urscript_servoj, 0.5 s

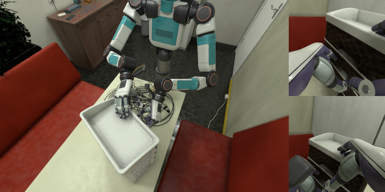R joints 43 19 -48 106 10 -57 65, 597 62 310, 38 52 -76, 90 -1 44, 93, tips 15 -10 122, 21 103 119, 4 105 123, -12 105 120, -28 102 98. L joints 27 27 -37 108 -3 -68 110, 604 106 214, 56 -52 -64, -68 -74 0, 43, tips 15 -3 122, 16 -84 122, 7 -37 87, -8 -32 78, -18 -32 70. Torso joints 551. Camera 851 256 826, -53 -28 -80, -44 90 -2
servoj([0.7463, 0.3334, -0.8296, 1.8463, 0.1818, -0.9883, 1.1398]) # right
rq_move(0) # right
set_thumb([0.015, -0.010, 0.122]) # right
set_index([0.021, 0.103, 0.119]) # right
set_middle([0.004, 0.105, 0.123]) # right
set_ring([-0.012, 0.105, 0.120]) # right
set_little([-0.028, 0.102, 0.098]) # right
servoj([0.4719, 0.4652, -0.6502, 1.8813, -0.0482, -1.1821, 1.9202]) # left
rq_move(138) # left
set_thumb([0.015, -0.003, 0.122]) # left
set_index([0.016, -0.084, 0.122]) # left
set_middle([0.007, -0.037, 0.087]) # left
set_ring([-0.008, -0.032, 0.078]) # left
set_little([-0.018, -0.032, 0.070]) # left
set_torso([0.551])

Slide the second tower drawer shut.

servoj([0.7453, 0.3321, -0.8295, 1.8399, 0.1936, -0.9951, 1.1426]) # right
set_ring([-0.014, 0.096, 0.122]) # right
servoj([0.4715, 0.4641, -0.6507, 1.8774, -0.0485, -1.1787, 1.9194]) # left
rq_move(126) # left
set_index([0.015, -0.093, 0.122]) # left
set_ring([-0.009, -0.031, 0.077]) # left
set_little([-0.018, -0.033, 0.070]) # left
